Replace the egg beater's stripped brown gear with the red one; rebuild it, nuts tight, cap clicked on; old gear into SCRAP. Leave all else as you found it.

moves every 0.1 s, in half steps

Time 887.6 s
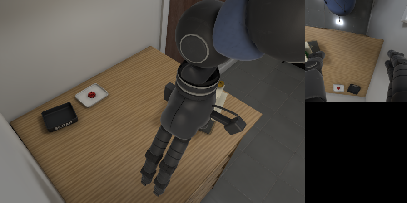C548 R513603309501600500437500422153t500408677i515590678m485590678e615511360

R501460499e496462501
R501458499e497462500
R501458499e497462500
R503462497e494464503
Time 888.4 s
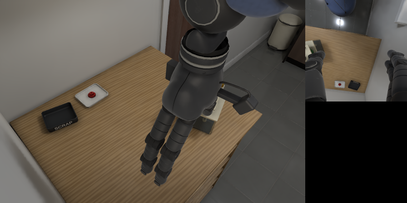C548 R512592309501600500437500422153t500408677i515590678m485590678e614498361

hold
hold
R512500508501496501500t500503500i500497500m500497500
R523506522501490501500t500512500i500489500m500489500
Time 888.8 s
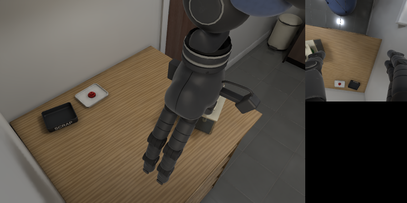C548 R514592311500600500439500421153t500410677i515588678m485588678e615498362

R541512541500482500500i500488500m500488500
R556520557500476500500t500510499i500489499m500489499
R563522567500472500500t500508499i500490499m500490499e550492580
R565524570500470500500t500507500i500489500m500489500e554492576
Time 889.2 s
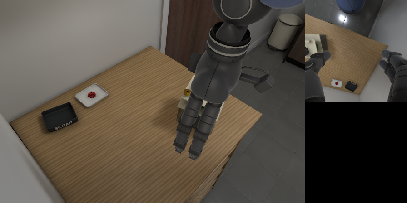C548 R526597324500600500455500411127t500424676i515573678m485573678e624496376

R566524567500470500500t500506500i500488500m500488500e555494571
R564524566501470499500t500506500i500488500m500488500
R563522567501470499500t500507500i500488500m500488500
R565524567501470499500t500508500i500488500m500488500
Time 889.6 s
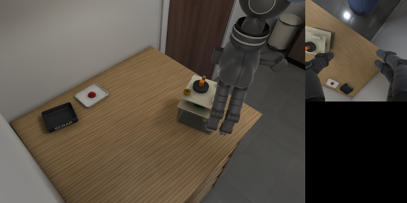C548 R540603339499600500477500403105t500432677i515559678m485559678e637495392

R564524569500470500500t500508500i500488500m500488500e560500559
R563524567499470499500t500509500i500488500m500488500e562500552
R564524566501470499500t500509500i500488500m500488500
R564524566501470499500t500510500i500488500m500488500
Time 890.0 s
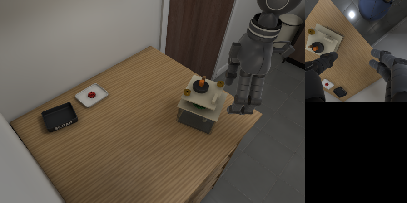C548 R554609355499600500500500400080t500442677i515545678m485545678e651495405

R563524567501470499500t500510500i500488500m500488500e562506549
R564524569501470499500t500510500i500488500m500488500e563506545
R566524567501470499500t500512500i500488500m500488500e565508543
R566524567501470499500t500512500i500488500m500488500e566512542
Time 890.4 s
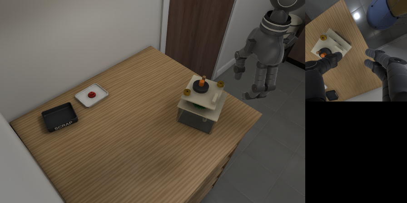C548 R568615371499600499523500403053t500455677i515531678m485531678e666497415

R564524566501470499500t500512500i500488500m500488500e565514541
R561524566501470499500t500512500i500495500m500495500e564514539
R561524566501470499500t500512500i500495500m500495500e567514536
R563524567501470499500t500513500e566534553
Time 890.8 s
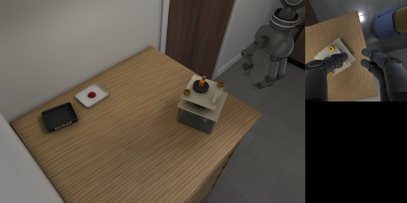C548 R582621386500600499545500411031t500470677i515522678m485522678e681500424

R564524566501472499500t500502499i500497499m500497499e561552566
R557522561503474500500t500508497i500492498m500492498
R541516544503480500500t500502500i500499500m500499500
R525506524501488499500t500509498i500495499m500495499e523524525
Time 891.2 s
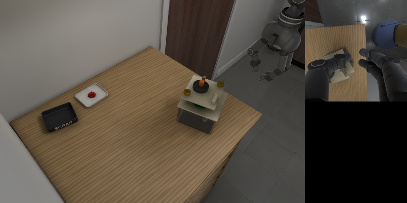C548 R593626399499600499560500420019t500476676i515518677m485518677e694508435

R511500509t500513496i500493497m500493497e508520520
R503500500501498499500t500499500i500502500m500502500
Rt500496503i500505502m500505502
Rt500493504
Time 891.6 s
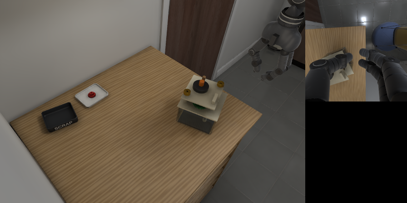C548 R594626399500600500561500421018t500479676i515518677m485518677e695510437

hold
hold
R502496496i500501500m500501500
R500494494
hold
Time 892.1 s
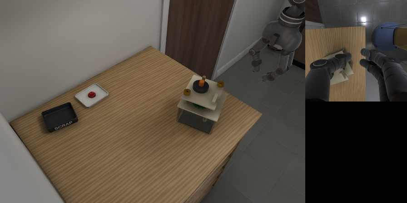C548 R594626399500600500561500421021t500477677i515520678m485520678e695510437

hold
hold
B503503500
B510511500
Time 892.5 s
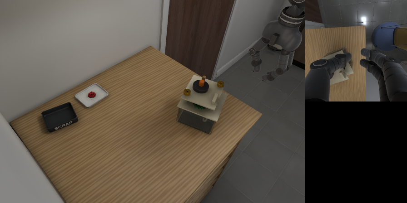C548 R593625399500600500561500421021t500477677i515521678m485521678e694510437

B519522499
B528532499
B535539499
B537542499
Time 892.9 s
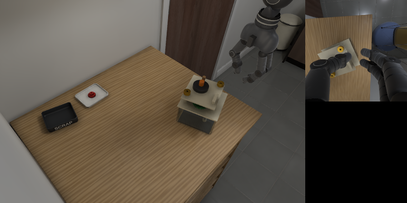C548 R573626396500600500561500421021t500477677i515521678m485521678e677510434

B536541499
B531535499
B525528500
B515517500
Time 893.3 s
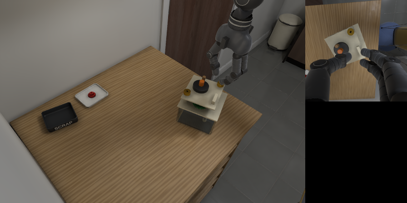C548 R555626393500600500561500421021t500477677i515521678m485521678e659510431

hold
hold
hold
hold
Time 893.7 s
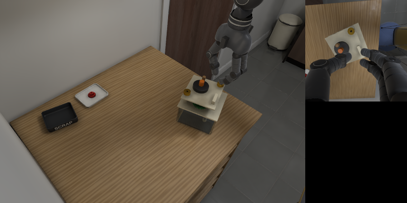C548 R556625393500600500561500421021t500477677i515521678m485521678e657510430

hold
R489498502
R481498512501500499500
R465502524
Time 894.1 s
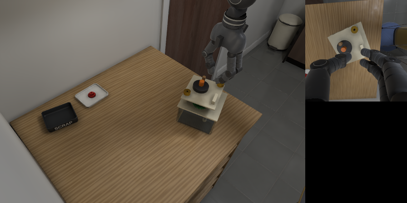C548 R552626395501600500561500421021t500477677i515521678m485521678e654510430

R449512534
R452528531e460516510
R467542520e467518512
R484538509
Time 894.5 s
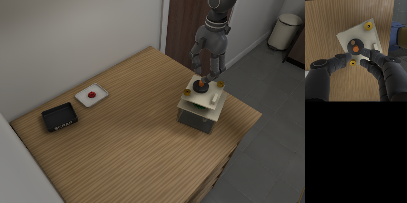C548 R544632402501600500561499421021t500477677i515521678m485521678e645513431

R496526501
R501510499
R502502496
hold
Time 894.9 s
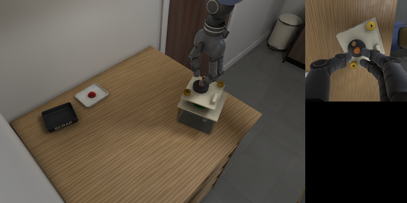C548 R543636402501600500561500421021t500477677i515521678m485521678e644515433

hold
hold
hold
R504506499
R506514500
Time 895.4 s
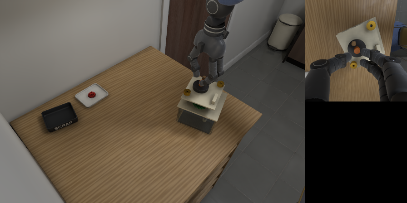C548 R543636402500600500561500421021t500477677i515521678m485521678e644515433

R504520499
R500518497
R500510497
hold
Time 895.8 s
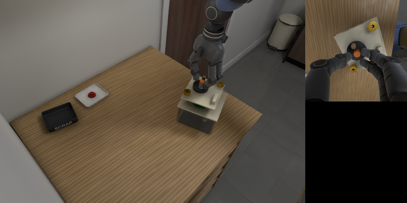C548 R544641403501600500561500421021t500477677i515521678m485521678e643517435

R502498496
hold
hold
R499500496
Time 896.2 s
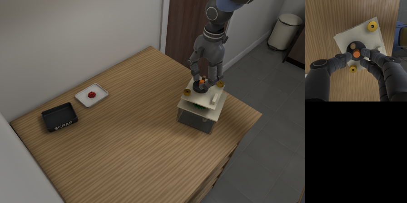C548 R544641402500600500561500421021t500477677i515521678m485521678e643517435

hold
R502502496
R502504496
R500504497
